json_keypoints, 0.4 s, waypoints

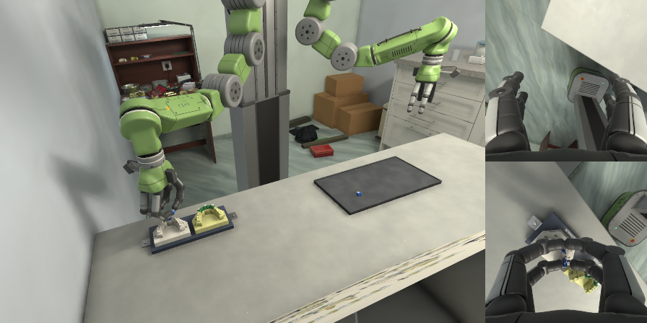R 278 -623 59, 0 0 -100, -56 83 0, 0, tips 18 -8 130, 18 5 130, -18 13 131, -18 -13 130. L 399 380 122, 0 0 -100, 23 -97 0, 126, tips 18 74 147, 18 -74 147, -18 -74 147, -18 74 147. Base. Camera 843 -742 504, -73 47 -50, 57 81 -7
{"right": {"points": [278.2, -623.3, 179.0, 284.0, -630.9, 59.0, 272.8, -614.4, 59.0], "thumb": [18.4, -8.0, 130.2], "index": [18.4, 5.0, 130.2], "middle": [-18.4, 12.7, 130.5], "ring": [-18.4, -12.8, 130.5]}, "left": {"points": [399.5, 379.6, 242.1, 416.1, 308.7, 121.9, 382.7, 451.0, 122.2], "thumb": [18.4, 74.0, 146.6], "index": [18.4, -74.1, 146.5], "middle": [-18.4, -74.1, 146.5], "ring": [-18.4, 74.1, 146.5]}, "base": [0.0, 0.0, 0.000]}

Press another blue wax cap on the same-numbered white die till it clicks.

{"right": {"points": [278.7, -621.4, 178.8, 284.6, -629.3, 58.8, 273.2, -612.5, 58.8], "thumb": [18.4, -5.8, 129.9], "index": [18.4, 1.9, 128.9], "middle": [-18.4, 10.4, 129.6], "ring": [-18.4, -10.4, 129.5]}, "left": {"points": [399.5, 380.1, 241.9, 416.1, 309.1, 121.8, 382.7, 451.3, 122.0]}, "base": [-0.3, 0.1, 0.000]}
